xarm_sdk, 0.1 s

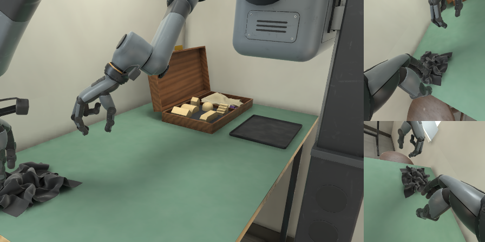R 445 212 923, -2 -3 -100, 73 69 -3, 39, tips 17 18 123, 26 74 125, 6 74 125, -13 40 66. L 460 451 905, -4 1 -100, -76 65 3, 35, tips 17 -22 123, 26 -74 125, 6 -73 124, -13 -40 66. Base. Camera -129 745 1224, 48 -81 -34, -85 -52 4
right.set_servo_cartesian([444.5, 212.3, 922.9, -178.2, 0.5, 133.5])
right.set_gripper_position(348)
right.move_thumb(16.9, 18.5, 123.4)
right.move_index(26.0, 74.3, 124.8)
right.move_middle(5.6, 74.3, 124.7)
right.move_ring(-13.1, 40.2, 66.5)
left.set_servo_cartesian([460.0, 450.8, 904.7, 178.1, -1.0, -130.8])
left.set_gripper_position(312)
left.move_thumb(16.9, -21.8, 123.4)
left.move_index(26.0, -73.5, 124.6)
left.move_middle(5.6, -73.4, 124.4)
left.move_ring(-13.1, -40.4, 66.2)
base.move(0.0, 0.0, 0.0)

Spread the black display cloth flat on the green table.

right.set_servo_cartesian([448.0, 228.0, 904.4, -178.2, 0.5, 134.0])
right.set_gripper_position(339)
right.move_thumb(16.9, 19.5, 123.4)
right.move_index(26.1, 74.1, 124.8)
right.move_middle(5.6, 74.2, 124.8)
right.move_ring(-13.4, 40.1, 66.3)
left.set_servo_cartesian([465.2, 446.8, 889.5, 178.1, -1.0, -130.3])
left.set_gripper_position(303)
left.move_thumb(16.9, -21.1, 123.4)
left.move_index(26.1, -72.5, 124.1)
left.move_middle(5.6, -72.3, 124.3)
left.move_ring(-13.1, -40.4, 67.2)
base.move(0.1, 0.0, 0.0)
